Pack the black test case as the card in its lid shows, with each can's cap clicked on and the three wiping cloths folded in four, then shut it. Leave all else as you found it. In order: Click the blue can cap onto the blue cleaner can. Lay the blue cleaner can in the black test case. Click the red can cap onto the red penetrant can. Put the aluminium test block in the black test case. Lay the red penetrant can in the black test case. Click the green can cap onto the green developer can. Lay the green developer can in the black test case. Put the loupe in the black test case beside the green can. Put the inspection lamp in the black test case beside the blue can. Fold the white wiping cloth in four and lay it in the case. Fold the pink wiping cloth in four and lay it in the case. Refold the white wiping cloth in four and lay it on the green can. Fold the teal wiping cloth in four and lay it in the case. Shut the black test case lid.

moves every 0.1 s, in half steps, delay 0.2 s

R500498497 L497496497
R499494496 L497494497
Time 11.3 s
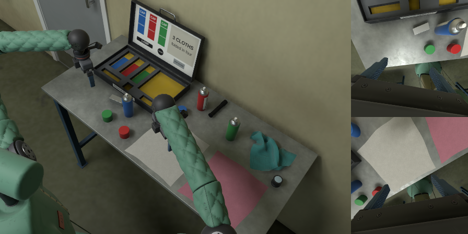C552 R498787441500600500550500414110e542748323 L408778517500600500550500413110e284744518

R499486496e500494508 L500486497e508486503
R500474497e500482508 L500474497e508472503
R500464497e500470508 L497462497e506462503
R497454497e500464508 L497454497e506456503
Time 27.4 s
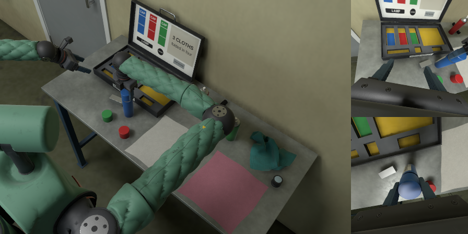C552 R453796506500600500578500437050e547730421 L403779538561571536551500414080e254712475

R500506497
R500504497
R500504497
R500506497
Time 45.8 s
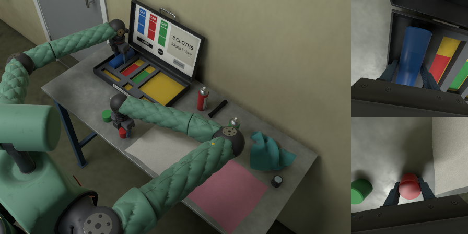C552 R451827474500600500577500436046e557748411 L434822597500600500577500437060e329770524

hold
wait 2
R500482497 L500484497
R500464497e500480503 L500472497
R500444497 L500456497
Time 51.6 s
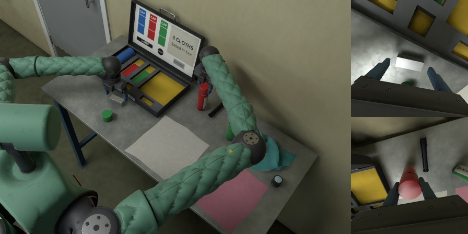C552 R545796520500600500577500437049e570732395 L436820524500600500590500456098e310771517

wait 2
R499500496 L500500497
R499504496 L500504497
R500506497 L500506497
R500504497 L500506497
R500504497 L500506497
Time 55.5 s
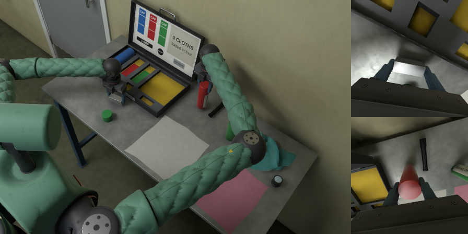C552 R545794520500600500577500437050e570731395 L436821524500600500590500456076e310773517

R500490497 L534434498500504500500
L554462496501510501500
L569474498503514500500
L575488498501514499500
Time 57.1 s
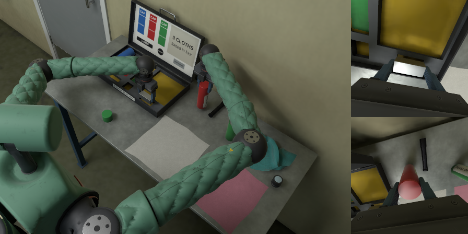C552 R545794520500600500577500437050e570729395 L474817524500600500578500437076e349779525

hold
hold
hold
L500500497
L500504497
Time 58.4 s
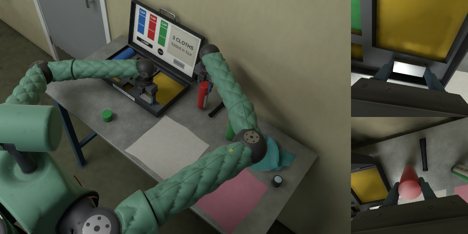C552 R545794520500600500577500437050e570730395 L475822524500600500578500437076e349781524

hold
L500496497500500500512
hold
hold
hold
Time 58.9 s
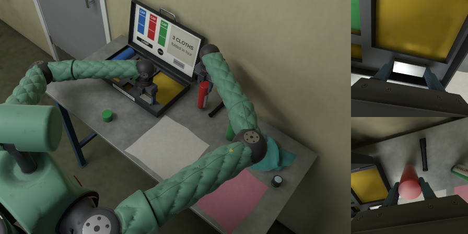C552 R545794520500600500577500437050e570730395 L475823524500600500578500437087e349781524

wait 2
R500488497 L500486497
R499478496 L500472497
R499466496 L500454497
R497456494 L497442497501500499500
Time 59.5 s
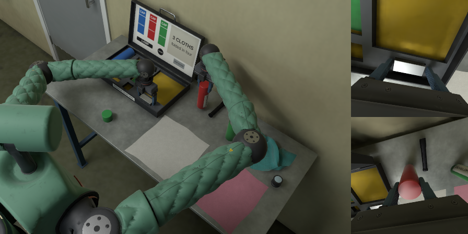C552 R545792520500600499577500437050e570729395 L475820524500600500578500437088e349781525

R496446496 L494440497504500496500
R493444496 L492446497510500490500
R487442495 L492458500517500486500
R480446494 L493470498522500482500
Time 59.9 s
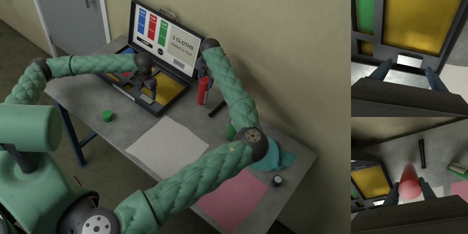C552 R544783520500600500577500437050e569725395 L474809524503600504578500437088e347777526

R471450492 L494474500523500481500e470494498
R462458492 L494474500525500480500e470492498
R454466492 L494474500526500481500
R451474491e485494519 L494476500526500481500
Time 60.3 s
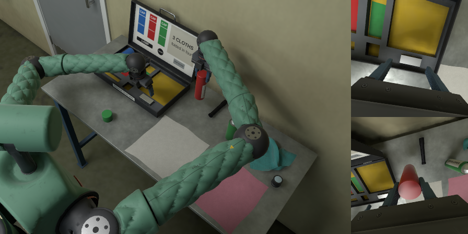C552 R539773519500600500577500437050e569721395 L472804525517597520578500437088e340774526

R449480493e484492521 L494474500525500480500
R449482496 L492474500525500480500
R446484498 L492474500523500481500
R445484503 L493474498525500480500
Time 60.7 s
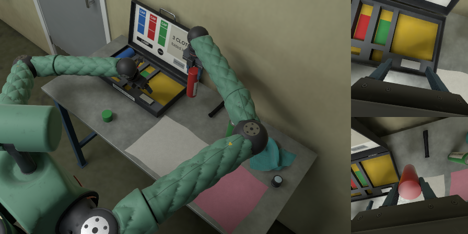C552 R528769518500600500577500437050e567718397 L471799525530588537578500437088e332773524

R446488507 L496476498525500480500
R446490510 L494476500526500481500
R447492514e469504540 L494476500525500482500
R449494515e469502537 L497478497525500480500
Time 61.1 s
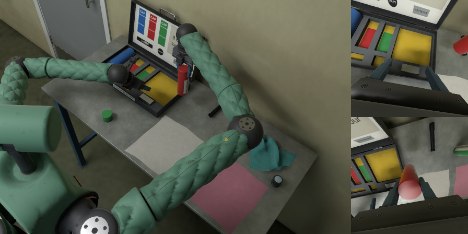C552 R516767520500600499577499437050e563717402 L469794526542575552578500437088e325774522

R450496517e468504539 L497478497525500480500
R450496517e466508540 L497480497525500480500
R449496518e465508539 L499478496526500481500
R447496517e463508540 L499480499526500481500
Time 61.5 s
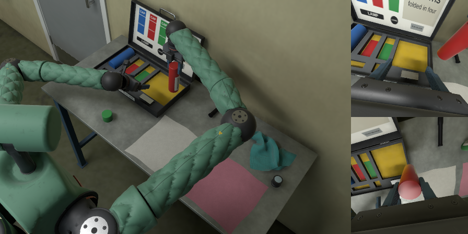C552 R506767525500600500577500437050e558716408 L468790526552558563578500437088e319775520

R450494517e462508541 L499480499525500480500
R449494515e461510543 L500480497525500480500
R450496517503500500500e462506539 L500482494525500480500
R450496517 L500480494525500480500
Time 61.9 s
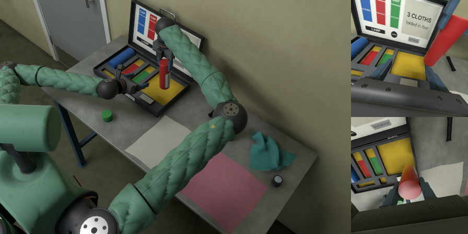C552 R495767529500600499577499437050e552716415 L468787526558537572578500437088e315778517

R450494517 L499480496526500481500
R449496515 L499482496526500481500
R453496514 L499484493523500481500e493518490
R460496513 L499484493520500484500
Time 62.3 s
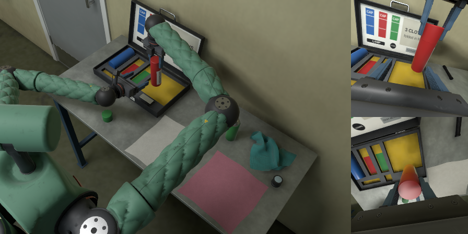C552 R484767533500600501577500437050e545715421 L468783526562515577578500437088e312783514

R470494509 L500486494516500488500
R481496504 L502490496510500493500
R492494500 L502492496
L502496496501500499500
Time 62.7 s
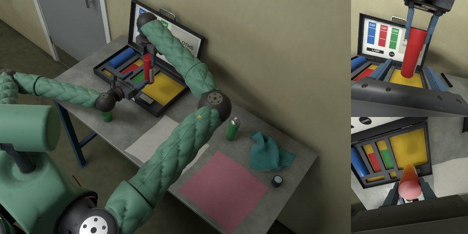C552 R477767536500600501577500437050e541716425 L468781525563501578578500437088e312786513

R499496496
hold
hold
R500494497
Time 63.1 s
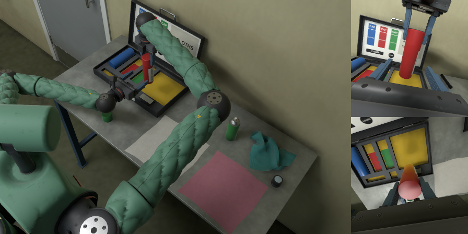C552 R477767536500600501577500437050e540716425 L468781525563500578578500437088e312786513

L503496500
L507496504
L512496513
L518496519
L522496526
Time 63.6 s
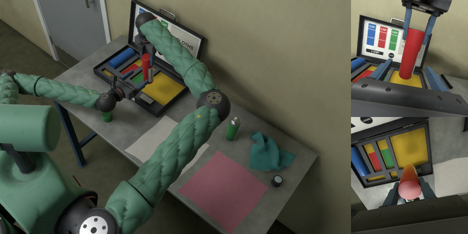C552 R477767536500600501577500437050e540716425 L469781526563500578578500437088e313786513

L527494532
L527494532e522500509
L526496528e522500509
L521496522503502500500e517500506
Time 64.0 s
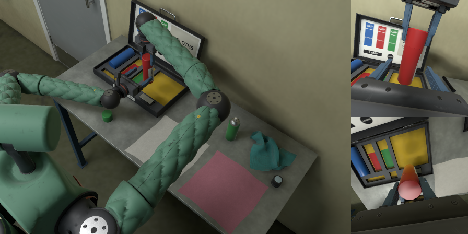C552 R477767536500600501577500437050e540716425 L474781533563500578578500437088e317787515

L517496515
L510496507500500500500
hold
L500496497
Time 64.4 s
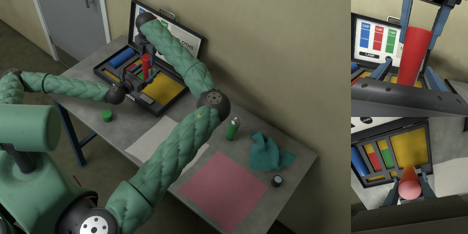C552 R477767536500600501577500437050e540716425 L478781538564499577577500436088e319787515

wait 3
L500496497500500500492
hold
hold
L502498496500500500492
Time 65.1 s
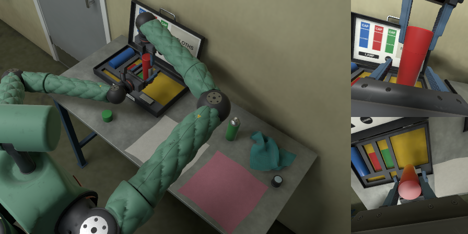C552 R477767536500600501577500437050e540716425 L478781538563500577577500437088e319787516

hold
L500496497500500500492
hold
L500496497501500501492
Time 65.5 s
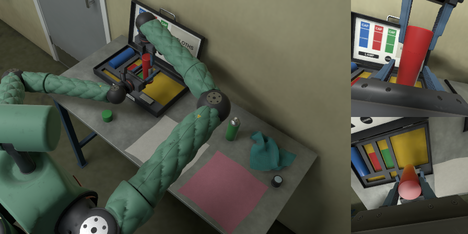C552 R477767536500600501577500437050e540716425 L478781538563500577577500437066e319787516

hold
L500496497500500500492
hold
L500496497501500499492
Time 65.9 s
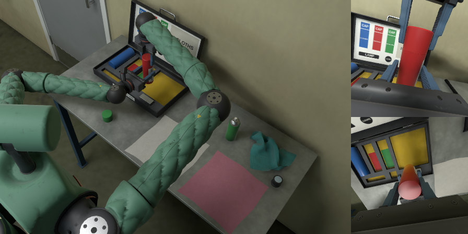C552 R477767536500600501577500437050e540716425 L478781538563500577577500437051e319787516

hold
L500496497500500500492
hold
hold
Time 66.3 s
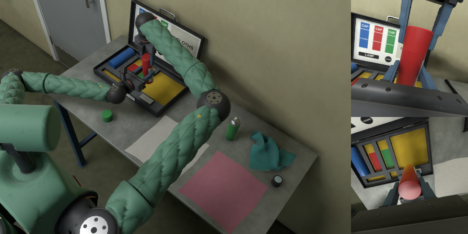C552 R477767536500600501577500437050e540716425 L478781538563500577577500437051e319787516

hold
R500498497500500500531
hold
hold
R500496494
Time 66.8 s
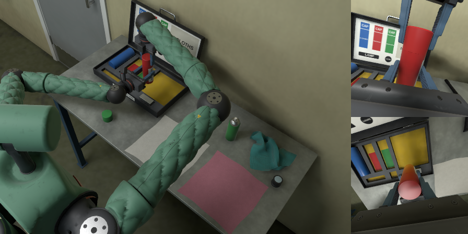C552 R477767536500600501577501437064e540716425 L478781538563500577577500437051e319787515

hold
hold
R500490497
R500480497
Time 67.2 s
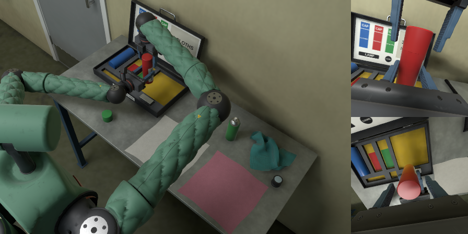C552 R477767536500600501577500437081e540716425 L478781538563500577577500437051e319787515

R500466497e484486509
R499456496
R499450496
R500452497
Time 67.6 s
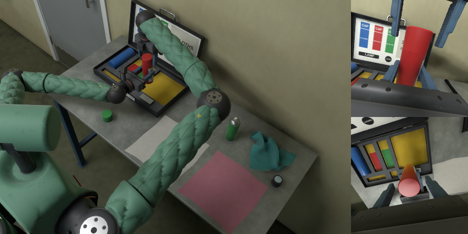C552 R477763536500600501577500437081e540712425 L478781538563500577577500437051e319787516

R500462497
hold
hold
hold
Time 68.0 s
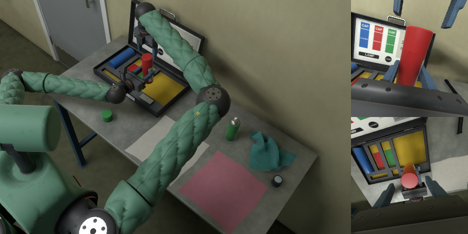C552 R476755536500600501577500437081e539709425 L478781538563500577577500437051e319787516

R506496486 L497498500497500503500
R509496472 L491498505494500505500
R517494457 L487498512488500508500
R521494444 L484500518486500511500
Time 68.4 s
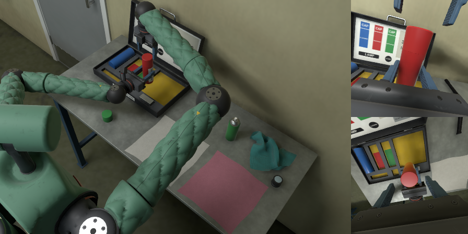C552 R477755535500600501577500437081e541709423 L478781539563502577577500437051e319786516

R526496431e541504464 L482502525483500514500e486462508
R529496423e547500456 L478504529480500516500
R532494420 L474504530477500519500
R528496422 L475504526477500519500
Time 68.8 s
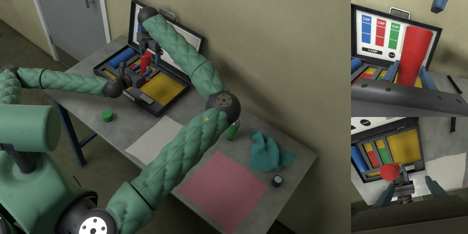C552 R482755523500600501577501437081e551708413 L474783544563516576577500436051e314778517

R526498420 L475502529478500518500
R522500419 L475504529478500518500
R504504422e531508463 L475504529478500518500
R482512426e521508475 L477504528478498518500
